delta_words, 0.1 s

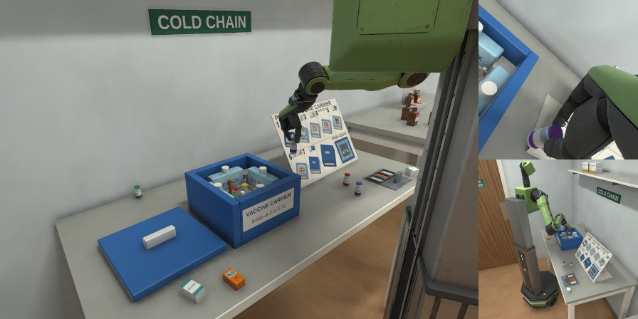R 164 314 912, 19 98 5, -55 6 83, 8, tips 15 31 124, 16 62 125, 7 45 63, -10 43 56. Base. Camera 548, -1 39 92, 100 4 0

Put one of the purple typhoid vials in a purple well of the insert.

R left 27 near 9 ccw 11 tipleft 1 close 8t501511497i502490497m500500500r500500500 B500500500
